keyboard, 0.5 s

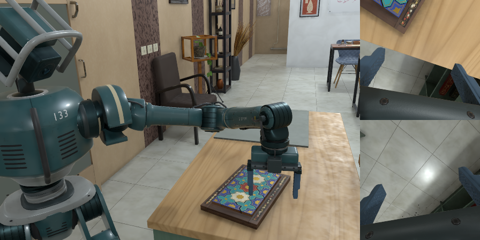R -485 231 333, 0 100 0, 87 0 49, 110. L 221 452 705, 1 100 -1, 97 -1 -24, 100. Base. Camera 1384, -2 32 95, 100 5 0

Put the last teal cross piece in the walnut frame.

B 40 -32 1.6
